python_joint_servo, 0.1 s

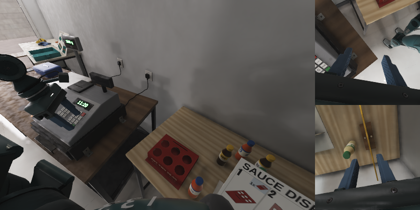R joints 69 73 -60 67 80 -96 -77, 448 -580 261, 1 0 -100, 94 -35 1, 37. L joints 96 115 -87 125 107 -85 -47, 276 429 306, 20 -28 -94, -84 -54 -2, 61. Torso joints 489. Base. Camera 108 33 628, 71 30 -64, 39 -92 0
right.servo_j([1.204, 1.274, -1.039, 1.177, 1.404, -1.684, -1.347])
right.gripper.move(0.037)
left.servo_j([1.679, 1.999, -1.511, 2.173, 1.867, -1.477, -0.815])
left.gripper.move(0.061)
torso.move(0.489)
base.move(0.000, 0.000, 0.000)

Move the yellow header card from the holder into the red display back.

right.servo_j([1.162, 1.261, -1.047, 1.137, 1.405, -1.630, -1.382])
right.gripper.move(0.031)
